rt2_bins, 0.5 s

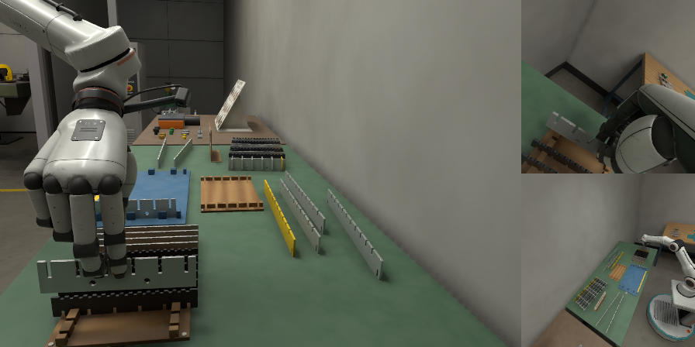R 530 -616 101, -1 -5 -100, -20 -98 5, 0, tips 21 55 176, 33 75 178, 8 76 178, -14 60 80, -31 60 72. Base. Camera 553 -1104 344, 33 91 -26, 94 -34 2

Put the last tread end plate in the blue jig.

0 128 128 128 128 128 128 255 128 128 128 128 128 128 128 128 128 128 128 128 128 128 128 144 167 128
